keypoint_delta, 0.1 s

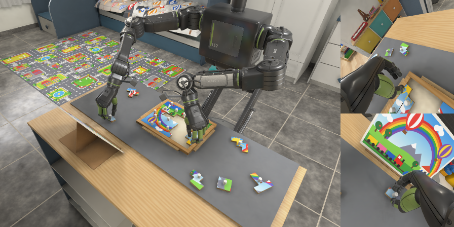R -260 698 800, 0 100 0, -58 0 -81, 18, tips 15 31 124, 24 64 125, 6 64 125, -10 40 66, -22 39 60. L 104 660 633, 2 100 0, -41 0 91, 22, tips 15 -29 125, 24 -65 126, 7 -65 126, -9 -41 66, -21 -39 60. Base. Camera 732, 2 65 76, 100 -3 0

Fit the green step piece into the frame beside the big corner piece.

R500500500497500496503500503t500500500i500500500m500501500r500500500l500500500 L507500442495501497502500500t500500500m500500500r500500500l500500500 B500500500
